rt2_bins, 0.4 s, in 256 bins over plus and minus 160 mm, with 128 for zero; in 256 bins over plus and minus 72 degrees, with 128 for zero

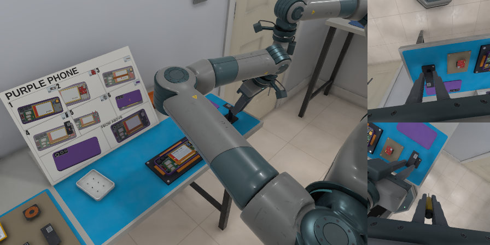R 462 -287 999, 0 0 -100, 37 -93 0, 14. L 509 -168 915, 37 -1 -93, 2 100 0, 25. Base. Camera 83 537 1545, 53 -53 -66, -70 -71 0

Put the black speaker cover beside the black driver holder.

0 128 128 128 128 128 128 255 128 128 124 128 128 130 209 128 128 128
